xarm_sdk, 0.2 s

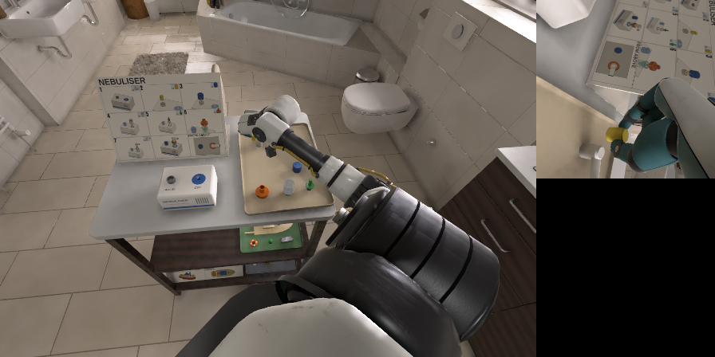R 508 -488 131, 28 -44 -85, 84 54 0, 4, tips 15 34 124, 16 61 125, 6 45 63, -10 42 56, -22 42 51. Base. Head -47 52. Camera 42 -61 700, 42 -45 -79, -73 -68 0
arm.set_servo_cartesian([507.8, -488.2, 130.7, 179.9, 31.4, 122.7])
arm.set_gripper_position(38)
arm.move_thumb(15.2, 33.8, 124.2)
arm.move_index(15.6, 61.3, 125.1)
arm.move_middle(6.2, 44.9, 62.8)
arm.move_ring(-10.1, 42.2, 56.1)
arm.move_little(-21.8, 41.6, 51.1)
base.move(0.0, 0.0, 0.0)
head.move(-47.0, 51.9)

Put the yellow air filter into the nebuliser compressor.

arm.set_servo_cartesian([524.2, -427.8, 147.2, 180.0, 31.0, 127.3])
arm.set_gripper_position(0)
arm.move_thumb(16.4, 46.9, 120.2)
arm.move_index(17.4, 49.4, 121.1)
arm.move_middle(6.2, 44.4, 63.1)
arm.move_ring(-10.3, 42.4, 56.0)
arm.move_little(-21.6, 42.0, 51.3)
